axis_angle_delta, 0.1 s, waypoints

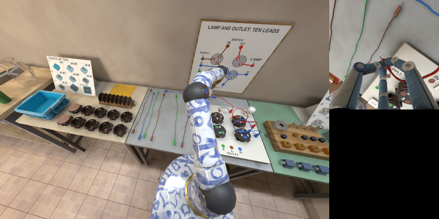R 611 31 116, -3 25 -97, 5 -97 -25, 3, tips 0 -5 141, 12 3 145, -11 3 145. Base. Head 12 52. Camera 14 166 717, 61 12 -78, 20 -98 0

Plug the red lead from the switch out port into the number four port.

position: -0.5 -2.8 1.1; rotation: -1.00 0.01 -0.03 7.6; gripper: 1.7; thumb: 0.0 1.0 -0.6; index: -3.1 -1.2 -2.5; middle: 3.2 -1.1 -2.6
base: 0.0 0.0 0.0
